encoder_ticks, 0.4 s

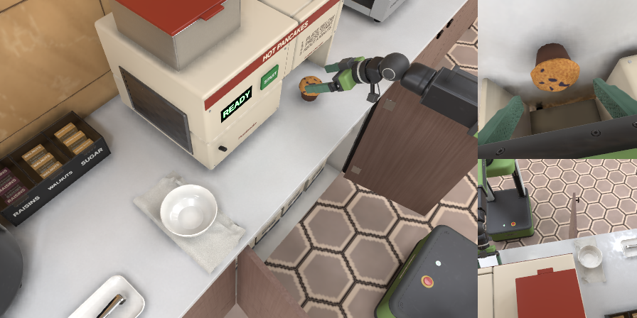R joints -2 114 0 -40 0, 878 31 91, 76 3 -65, -4 100 0, 105. Torso joints 587. Camera 503 858 953, 36 -42 -84, -75 -66 1
2024,114,2052,1590,2045,105,587

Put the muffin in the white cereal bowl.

2023,169,2049,1456,2047,102,587
